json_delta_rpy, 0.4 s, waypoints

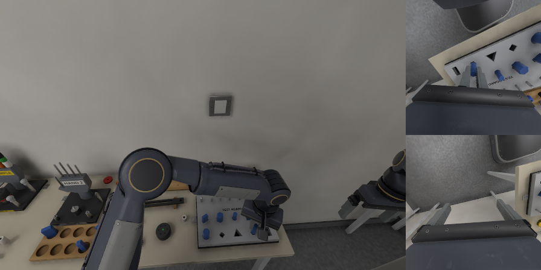R 268 -527 153, 0 0 -100, 19 98 0, 110. L 301 -212 71, 0 0 -100, 51 86 0, 13. Base. Camera 58 -10 659, 79 -7 -60, -9 -100 0

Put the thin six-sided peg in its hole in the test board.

{"right": {"position": {"x": 0.1, "y": -0.1, "z": -0.1}}, "left": {"position": {"x": 0.0, "y": -0.5, "z": -11.1}, "grip": 0.00}, "base": {"forward": -0.2, "left": 0.1, "turn_left": 0.0}}
